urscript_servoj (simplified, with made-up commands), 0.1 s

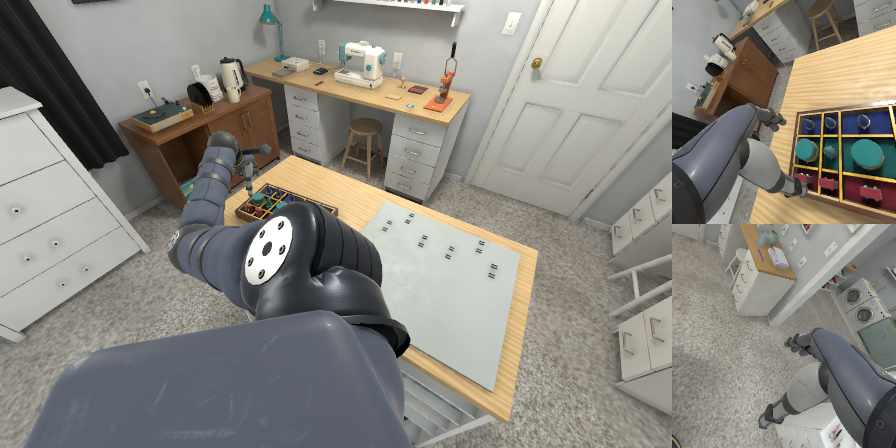R joints 103 39 -74 116 -107 98 -106, 496 -112 1293, 0 0 -100, 100 0 0, 96, tips 15 -12 123, 21 106 124, 4 106 125, -13 107 122, -28 104 102. L joints -49 34 92 67 47 -61 1, -75 839 994, 0 1 -100, -11 -99 -1, 88, tips 15 5 125, 24 -100 126, 6 -98 126, -10 -40 66, -21 -39 59. Torso joints 829. Base. Head 79 46. Camera 66 81 1541, 13 68 -72, 98 -19 0
right: servoj([1.7976, 0.6829, -1.2986, 2.0328, -1.8607, 1.7109, -1.8566])
right: rq_move(0)
right: set_thumb([0.015, -0.012, 0.123])
right: set_index([0.021, 0.106, 0.124])
right: set_middle([0.004, 0.106, 0.125])
right: set_ring([-0.013, 0.107, 0.122])
right: set_little([-0.028, 0.104, 0.102])
left: servoj([-0.8469, 0.5955, 1.5996, 1.1706, 0.8283, -1.0661, 0.0165])
left: rq_move(21)
left: set_thumb([0.015, 0.005, 0.125])
left: set_index([0.024, -0.100, 0.126])
left: set_middle([0.006, -0.098, 0.126])
left: set_ring([-0.010, -0.040, 0.066])
left: set_little([-0.021, -0.039, 0.059])
set_torso([0.829])
set_base([0.000, 0.000, 0.0000])
set_head([1.3821, 0.8053])

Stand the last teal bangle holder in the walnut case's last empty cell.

right: servoj([1.7976, 0.6826, -1.2987, 2.0317, -1.8608, 1.7105, -1.8572])
left: servoj([-0.8763, 0.4586, 1.6366, 1.4362, 0.8210, -1.1827, 0.1004])
left: rq_move(0)
left: set_thumb([0.015, 0.012, 0.123])
left: set_index([0.024, -0.105, 0.125])
left: set_middle([0.006, -0.107, 0.125])
left: set_ring([-0.010, -0.040, 0.065])
set_base([0.000, 0.000, -0.0001])
set_head([1.3809, 0.8059])
